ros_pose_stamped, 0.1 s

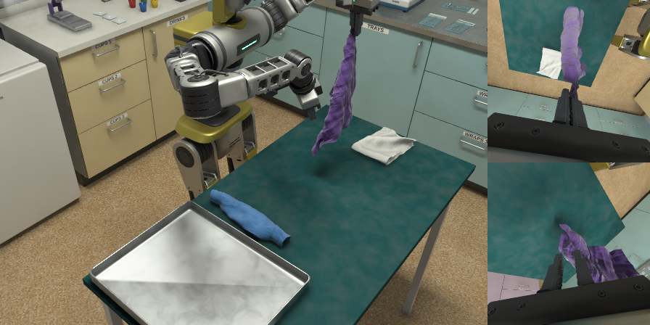R 359 -40 268, 4 45 -89, -76 60 27, 20. L 376 159 451, 1 20 -98, -100 9 0, 2. Base. Camera 881 -1111 1003, -45 64 -62, 81 58 1
right_pose: {position: {x: 0.3587, y: -0.0403, z: 0.2682}, orientation: {x: -0.400, y: 0.887, z: 0.202, w: 0.112}}
right_gripper: {position: 0.0199}
left_pose: {position: {x: 0.3761, y: 0.1587, z: 0.4513}, orientation: {x: -0.673, y: 0.733, z: 0.071, w: 0.075}}
left_gripper: {position: 0.0020}
base: {forward: 0.0000, left: 0.0000, turn_left: 0.000}

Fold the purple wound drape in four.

right_pose: {position: {x: 0.3585, y: -0.0460, z: 0.2743}, orientation: {x: -0.412, y: 0.879, z: 0.207, w: 0.117}}
right_gripper: {position: 0.0300}
left_gripper: {position: 0.0030}
base: {forward: -0.0002, left: 0.0000, turn_left: 0.000}
